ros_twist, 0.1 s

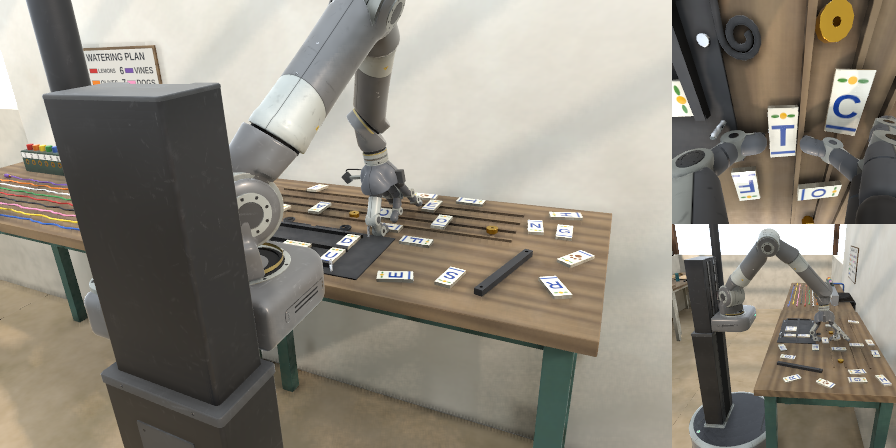R 594 -28 868, 10 -13 -99, 99 -4 11, 39, tips 0 -33 158, 30 119 162, 0 30 159, -30 123 159. Base. Camera -522 -505 1382, 80 46 -38, 47 -88 -6

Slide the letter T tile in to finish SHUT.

twist: {linear: {x: 0.000, y: 0.000, z: 0.000}, angular: {x: 0.00, y: 0.00, z: 0.00}}
gripper: {position: 0.040}
thumb: {thumb_x: 0.000, thumb_y: 0.030, thumb_z: -0.001}
index: {index_x: 0.000, index_y: 0.000, index_z: 0.000}
middle: {middle_x: 0.000, middle_y: -0.019, middle_z: 0.000}
ring: {ring_x: 0.000, ring_y: 0.000, ring_z: 0.000}
cmd_vel: {linear: {x: 0.000, y: 0.000}, angular: {z: 0.00}}
